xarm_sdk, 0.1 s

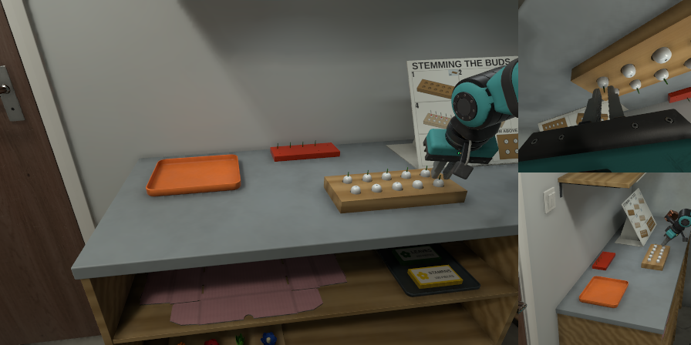R 496 -200 851, 42 -33 -85, 62 79 0, 13. Camera 107 411 1155, 82 -37 -43, -42 -91 -3
arm.set_servo_cartesian([495.7, -200.5, 850.6, 180.0, 32.2, 141.9])
arm.set_gripper_position(101)

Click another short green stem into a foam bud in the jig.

arm.set_servo_cartesian([495.9, -200.8, 850.9, 179.9, 32.3, 141.8])
arm.set_gripper_position(110)
